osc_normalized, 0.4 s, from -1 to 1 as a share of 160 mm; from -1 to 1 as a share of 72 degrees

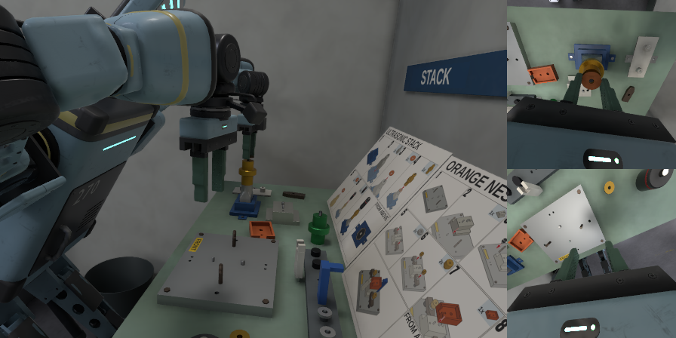R 414 -215 217, 1 -1 -100, -31 -95 0, 50. L 456 247 183, -2 -1 -100, 27 96 -1, 34. Base. Camera 500 -738 393, -3 97 -25, 100 4 5

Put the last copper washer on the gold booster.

[0.000, 0.000, 0.000, 0.000, 0.000, 0.000, 0.09, -0.001, 0.002, -0.046, 0.000, -0.010, 0.000, 1.00, 0.000, 0.000, 0.000]
